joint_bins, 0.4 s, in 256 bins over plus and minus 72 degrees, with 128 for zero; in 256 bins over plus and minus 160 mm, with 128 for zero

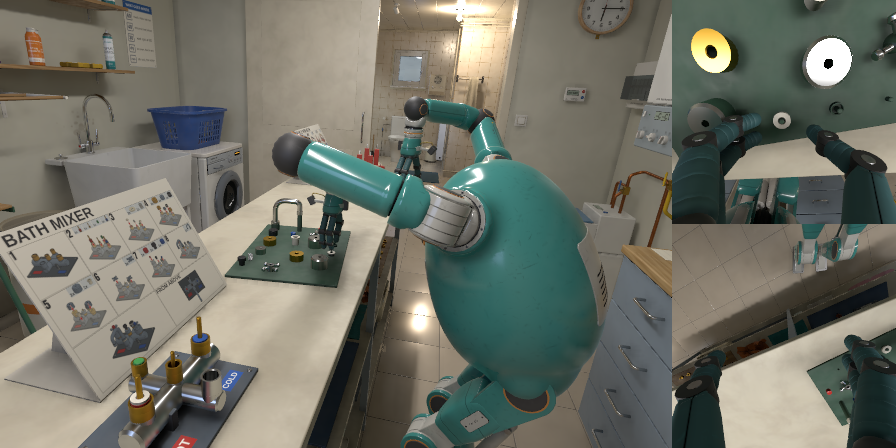R joints 138 93 -81 130 123 -96 -20, 345 -239 201, 0 -1 -100, 4 100 -1, 126, tips 0 -75 146, 12 74 147, -12 74 147. L joints 126 47 -92 105 -76 78 3, 453 36 53, 0 3 -100, 20 -98 -3, 49, tips 0 34 146, 12 -33 147, -12 -32 147. Torso joints 402. Base. Camera -169 1000 501, 51 -80 -33, -84 -55 5

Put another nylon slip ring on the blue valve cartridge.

128 128 128 128 128 128 128 255 128 128 128 128 128 128 128 128 128 126 128 127 129 125 126 129 76 128 122 128 128 132 128 128 132 128 128 128 128 128
